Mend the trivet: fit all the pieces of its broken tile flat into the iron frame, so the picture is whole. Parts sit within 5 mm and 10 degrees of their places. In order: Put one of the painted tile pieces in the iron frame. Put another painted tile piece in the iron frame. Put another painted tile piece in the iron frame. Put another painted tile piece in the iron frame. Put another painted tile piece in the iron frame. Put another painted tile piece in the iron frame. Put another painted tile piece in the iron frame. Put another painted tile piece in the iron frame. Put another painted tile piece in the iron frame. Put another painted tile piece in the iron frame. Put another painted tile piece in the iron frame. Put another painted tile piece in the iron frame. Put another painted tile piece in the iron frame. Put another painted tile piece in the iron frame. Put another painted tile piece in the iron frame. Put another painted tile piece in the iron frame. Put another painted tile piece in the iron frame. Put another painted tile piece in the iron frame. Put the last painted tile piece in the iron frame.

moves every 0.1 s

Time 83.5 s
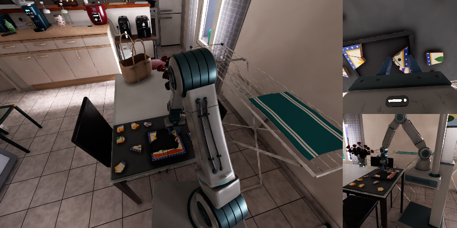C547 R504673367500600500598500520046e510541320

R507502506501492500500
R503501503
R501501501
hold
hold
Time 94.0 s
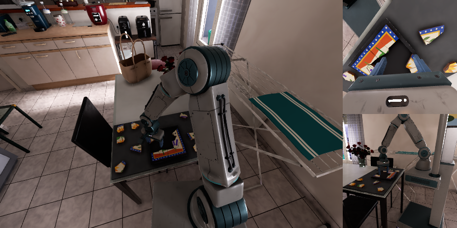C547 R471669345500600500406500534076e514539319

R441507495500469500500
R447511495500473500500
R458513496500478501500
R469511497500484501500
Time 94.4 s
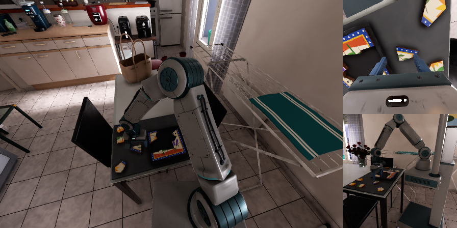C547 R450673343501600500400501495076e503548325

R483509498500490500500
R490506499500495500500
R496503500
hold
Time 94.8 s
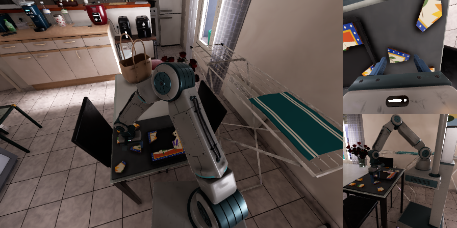C547 R444675343501600499401501485076e499551327

hold
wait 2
R500506500
R500512500
R500515500
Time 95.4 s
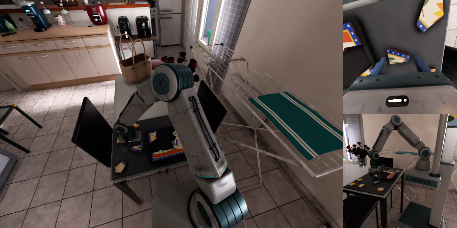C547 R444677343501600500401500485076e498552328

R501512500
R501507500
R500503500
hold
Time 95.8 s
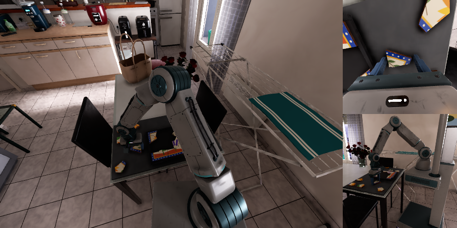C547 R444681343501600499401500486076e497554329

hold
R501500500500500500487
hold
hold
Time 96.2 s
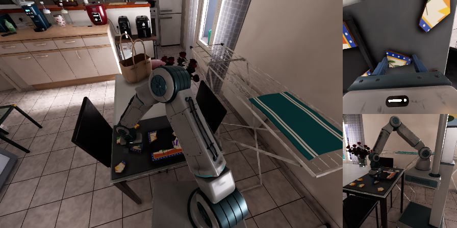C547 R445681343501600500401501486066e497554329

hold
hold
R500500500500500500496
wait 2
R500492500
R501483501500501501500
R506474504500507501500
R513472507500516500500
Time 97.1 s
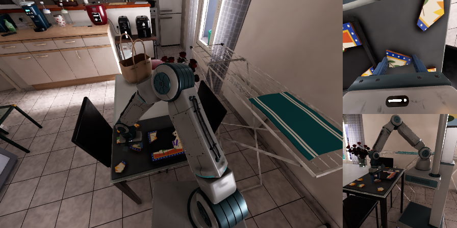C547 R445675344500600500401500489066e500551327

R521479513500528499500
R529489518500538499500
R534496521500545500500
R536498522500547500500
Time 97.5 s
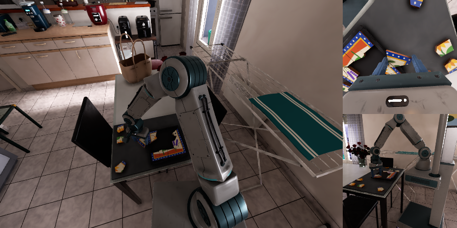C547 R456670350500600500407500537066e506545323

R537500522500548500500
R536500523500548499500
R537500522500548499500
R537500522500549500500e504496496
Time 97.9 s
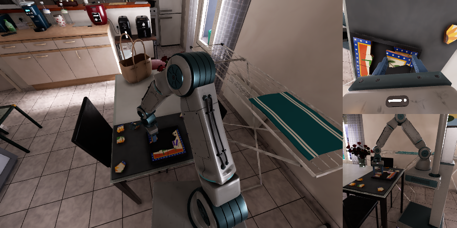C547 R471670359500600500452500588066e510542322

R537500522500549500500
R536500522500548499500
R536502522500548499500
R536505522501547499500
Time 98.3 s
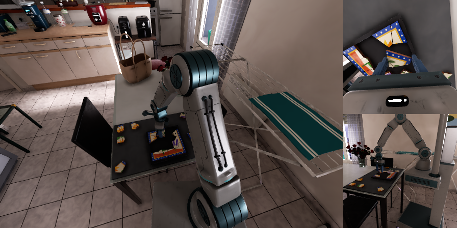C547 R484670367500600500511500599066e511542322

R534506521501544500500
R530506518500540500500
R524505514500532500500
R518505510500523499500
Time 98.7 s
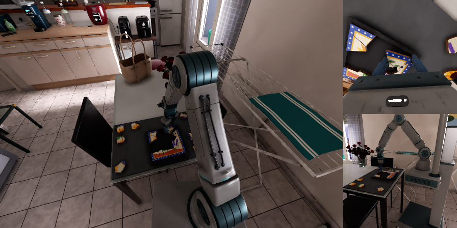C547 R498672375500600500569500572066e512544325

R511504506500514500500
R506502504500507500500
R503501502500503500500
hold
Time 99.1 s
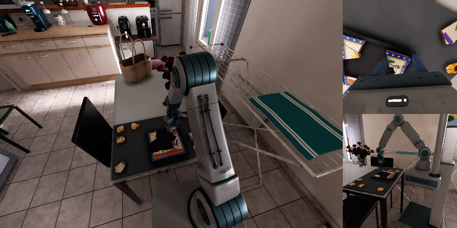C547 R501673377500600500578500562066e512545326

hold
hold
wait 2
R499501500500501500500
R499503500
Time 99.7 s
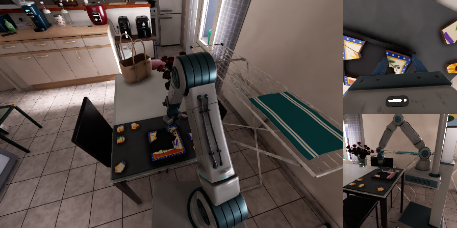C547 R501674377501600500579500561066e512545327

R500504500
R501505500
R501505500
R502505501
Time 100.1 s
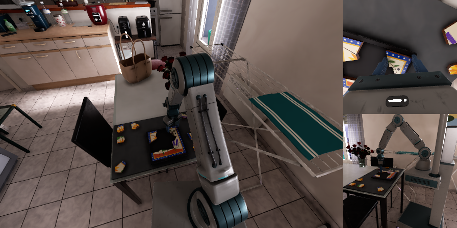C547 R501676377501600500579500561066e512546328

R502504502
R501503502
R500502501
R500501500
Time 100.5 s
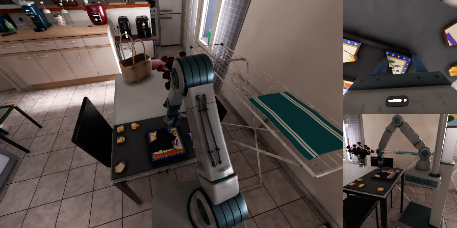C547 R501677378501600500579500561066e512547329

R500501500500500500510
R500501500500500500505
R501500500
hold
hold
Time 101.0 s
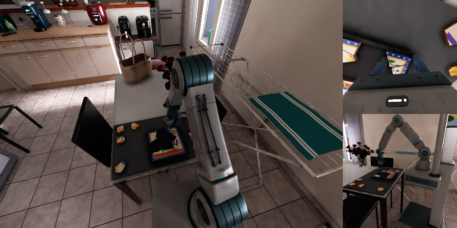C547 R501677378501600500579500561071e512547329

hold
R500494500
R501488500
R508482497500501500500
R517481494500503500491
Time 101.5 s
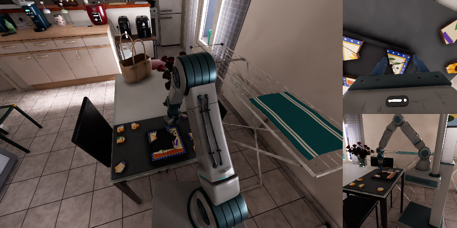C547 R502673377501600500579500561071e513545326

R535486489500506501500
R549495483500509501500
R555502481500509500500
R549506483500508500500
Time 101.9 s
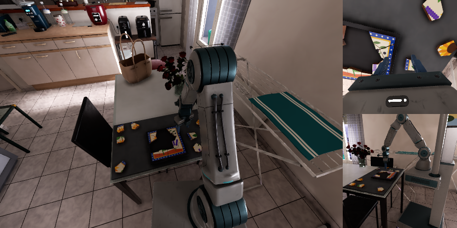C547 R519670371500600500585500552062e522539322

R538509487500507500500
R529511490500505500500
R518510493500503500500
R510508496
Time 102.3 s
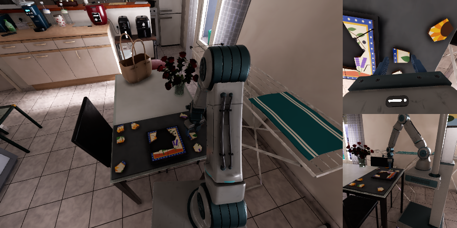C547 R532674367499600500589500546062e529540323

hold
hold
hold
hold
hold
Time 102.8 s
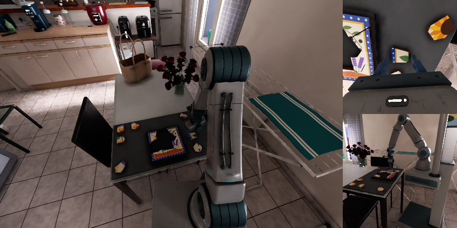C547 R533675366500600500589500546062e530540324

R500506500
R500512500
R500515500
R500512500
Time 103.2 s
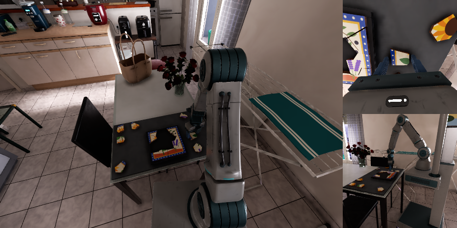C547 R533680366500600500589500546062e530542327

R500507500
hold
R500501500
R500500500500500500486
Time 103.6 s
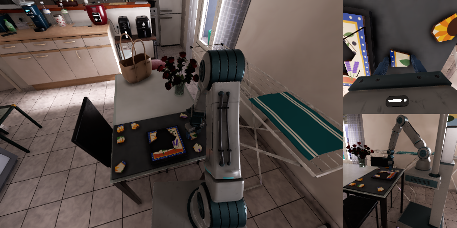C547 R533681366500600500589500546062e530544328

hold
hold
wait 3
R500492500
R499484500
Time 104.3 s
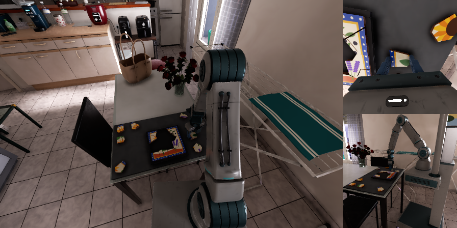C547 R533679366500600500589500546052e530543328

R493475497500501500500
R483472493500502500500
R464478486500503500500
R447489478500504500500
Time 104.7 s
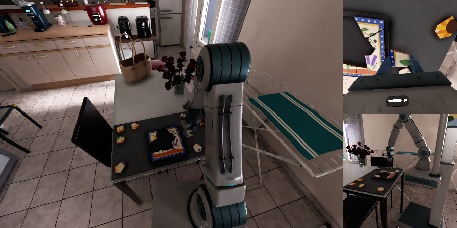C547 R523670363499600500590500543052e526537319

R437497474500505499500
R436499473500505500500
R437500474500505500500
R439501474499505500500
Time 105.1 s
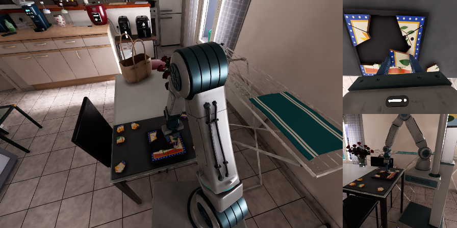C547 R497670352501600501593499536052e511535311

R442504476499504500500e464504485
R448507478500504501500
R459508483500503501500
R470507487500502500500
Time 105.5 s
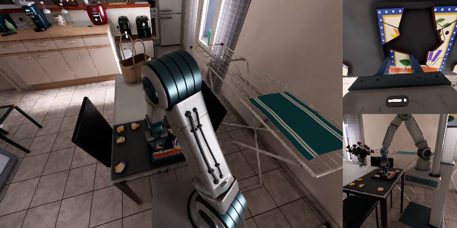C547 R478672344500600500595500531052e498537306

R482505492500501500500
R490503495
hold
R499500500
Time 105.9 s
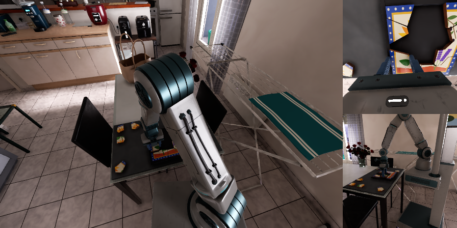C547 R474673342500600500595500530052e494538305

hold
hold
R500500500
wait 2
R500500500500501500500
R500501500
R500503500
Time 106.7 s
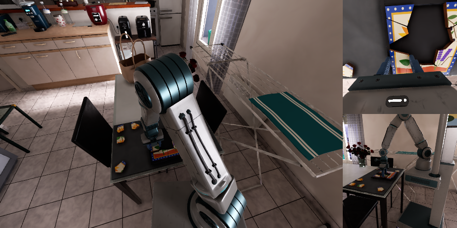C547 R474674342500600500595500530052e494538306

R500504500
R500505499
R500504498
R500504497
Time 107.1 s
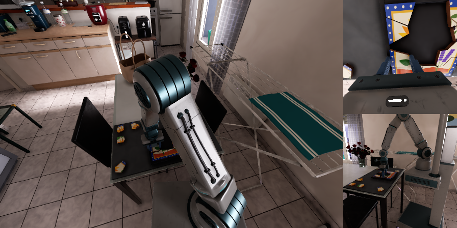C547 R474675342500600500595500530052e493539307

R500503497
R501503498
R500504499
hold
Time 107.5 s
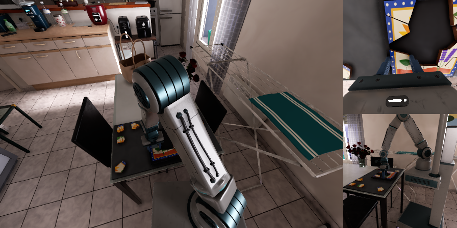C547 R474677341501600500595499530052e492540307

R500502500
R500501500500500500510
R500501500500500500505
hold
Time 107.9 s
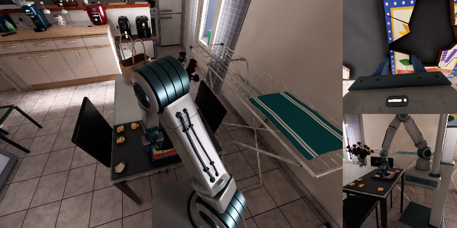C547 R474677341500600500595500530058e492540308

hold
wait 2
R500495500
R499488501500501500500
R495481506500504500500
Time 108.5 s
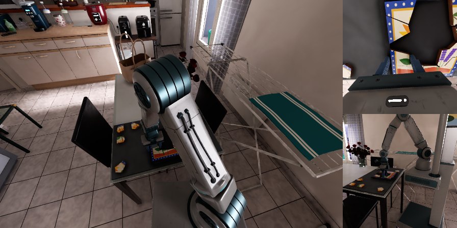C547 R474675341500600500596500529057e493539306

R489480513500510500517
R476487528500521500500
R465496542500532500500
R458501550500537500500
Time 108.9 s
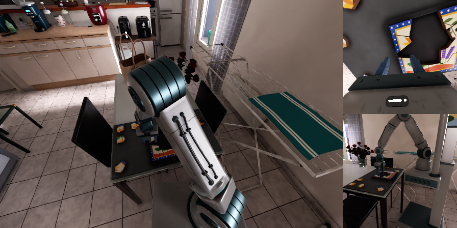C547 R465670352500600500600500502057e489541306

R457501550500538500500
R457500549501537500500
R458502549501537500500
R460506546501534501500
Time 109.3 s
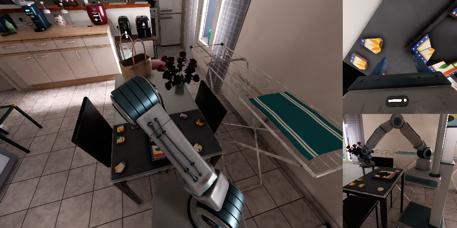C547 R448670372501600500587499451074e475556311

R466510541501531501500
R473511532501525501500
R480510523500518500500
R488507515500511500500
